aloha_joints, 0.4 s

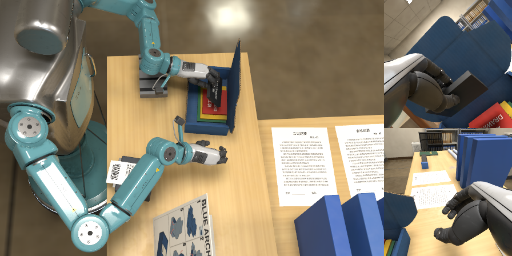R joints 75 51 -72 117 37 -60 108, 573 -138 178, 24 60 -77, 92 -38 0, 30, tips 15 24 124, 21 69 125, 4 70 125. L joints 51 29 -66 122 -19 -86 71, 550 96 147, 60 2 -80, -80 -4 -60, 7, tips 15 -34 124, 22 -55 125, 4 -56 126. Torso joints 274. Base. Camera 476 -663 1453, 2 41 -91, 99 10 6
[0.887, 0.504, -1.144, 2.123, -0.332, -1.495, 1.233, 0.07, 0.015, -0.034, 0.124, 0.022, -0.055, 0.125, 0.004, -0.056, 0.126, 1.308, 0.892, -1.249, 2.037, 0.646, -1.049, 1.880, 0.32, 0.015, 0.024, 0.124, 0.021, 0.069, 0.125, 0.004, 0.070, 0.125, 0.274, 0.000, 0.000, 0.000]

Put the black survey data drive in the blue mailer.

[0.802, 0.500, -1.224, 1.940, -0.554, -1.321, 1.403, 0.00, 0.016, -0.049, 0.119, 0.021, -0.045, 0.121, 0.004, -0.051, 0.123, 1.307, 0.892, -1.250, 2.036, 0.645, -1.048, 1.880, 0.32, 0.015, 0.024, 0.125, 0.021, 0.069, 0.125, 0.004, 0.070, 0.125, 0.274, 0.000, 0.000, 0.000]
